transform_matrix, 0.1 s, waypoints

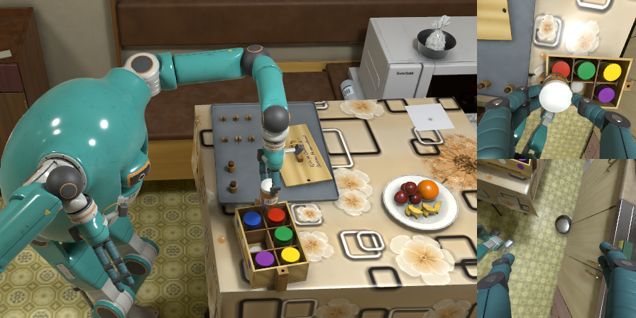R 286 -377 1083, 39 -2 -92, 62 -73 28, 126, tips 0 -75 146, 12 74 147, -12 74 147. L 509 100 943, 1 -1 -100, 51 -86 2, 43, tips 0 30 145, 12 -30 146, -12 -29 147. Base. Camera 770 -1122 2241, -20 69 -70, 95 31 3
right matrix: 0.677 0.623 0.392 0.286 0.682 -0.731 -0.016 -0.377 0.277 0.278 -0.920 1.083; gripper: 0.126; thumb: 0.000 -0.075 0.146; index: 0.012 0.074 0.147; middle: -0.012 0.074 0.147
left matrix: 0.860 0.510 0.012 0.509 0.510 -0.860 -0.015 0.100 0.003 0.019 -1.000 0.943; gripper: 0.043; thumb: 0.000 0.030 0.145; index: 0.012 -0.030 0.146; middle: -0.012 -0.029 0.147
base: 0.000 0.000 0.000

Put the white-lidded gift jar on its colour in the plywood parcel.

right matrix: 0.676 0.623 0.393 0.286 0.681 -0.732 -0.012 -0.377 0.280 0.276 -0.919 1.083
left matrix: 0.861 0.509 0.017 0.510 0.509 -0.861 -0.022 0.046 0.003 0.028 -1.000 0.944; gripper: 0.028; thumb: 0.000 0.003 0.135; index: 0.012 -0.009 0.140; middle: -0.012 -0.007 0.140
